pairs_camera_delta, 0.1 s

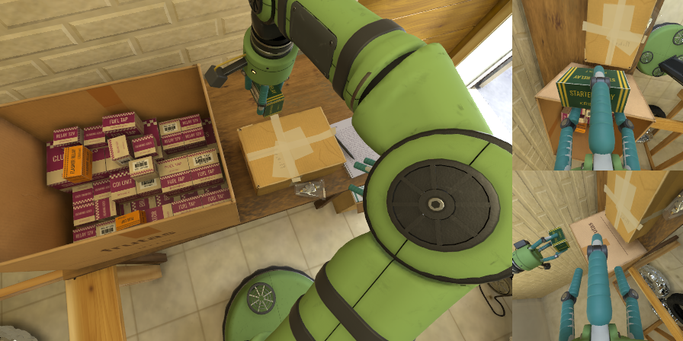R 222 4 536, -75 -41 51, 41 31 86, 65. L 13 -154 511, -7 25 97, 80 59 -9, 56. Camera 785, 3 -34 -94

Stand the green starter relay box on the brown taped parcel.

R: position x=-33 y=-14 z=+24 rotation rx=+5.1 ry=-9.4 rz=+4.1 | L: position x=+55 y=+10 z=+11 rotation rx=+0.2 ry=-0.2 rz=-2.0 grip=-1
